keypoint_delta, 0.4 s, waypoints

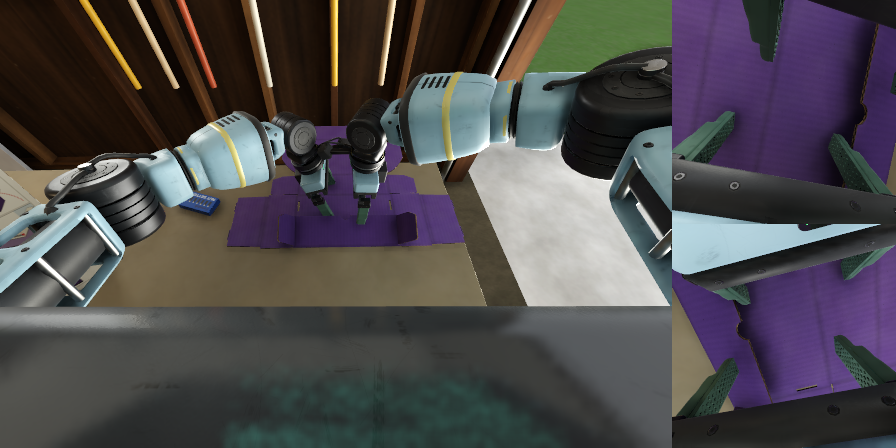R 58 488 404, -1 100 4, 0 -4 100, 110. L -15 521 435, 33 94 0, 0 0 -100, 108. Base. Head 0 56. Camera 1398, 0 83 56, 100 0 0

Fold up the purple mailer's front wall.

R501448451500503506500496506 L501515496498502499498498508 B500500500 E500500
